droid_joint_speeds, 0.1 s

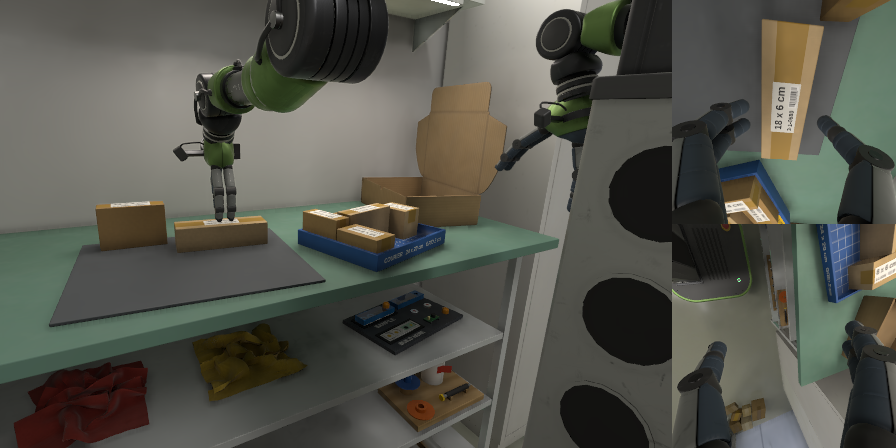R joints 2 -49 138 -1 -109 -2, 174 -224 179, 34 0 -94, 94 0 34, 126, tips 0 -75 146, 12 74 147, -12 74 147. L joints 2 7 80 8 -47 168, 572 231 86, 0 0 -100, 99 -11 0, 75, tips 0 46 145, 12 -46 146, -12 -45 146. Torso joints 840. Base. Camera -221 439 277, 82 -51 -27, -52 -85 4

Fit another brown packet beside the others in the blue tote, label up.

[0.00, 0.00, 0.00, 0.00, 0.00, 0.00, 0.00, 0.000, 0.000, 0.000, 0.000, 0.000, 0.000, 0.000, 0.000, 0.000, 0.00, 0.05, -0.29, 0.03, 0.23, -0.04, 0.48, 0.000, -0.019, 0.000, 0.000, 0.018, 0.000, 0.000, 0.018, 0.000, 0.000, 0.000, 0.000, 0.00]
